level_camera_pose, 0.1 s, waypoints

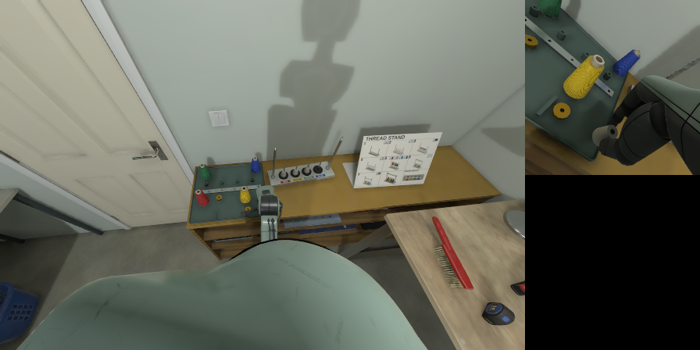R 9 786 396, 9 100 1, -11 0 99, 10, tips 20 36 149, 21 74 150, 8 54 76, -13 51 67. Base. Head 24 54. Camera 865, 0 81 59, 100 0 0
R502696349509600501489500599010t500500500i500500500m500500500r500500500 B500500500 E500500

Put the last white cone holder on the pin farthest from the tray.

R511693356508600501490500599000t501513496i502488496 E498500
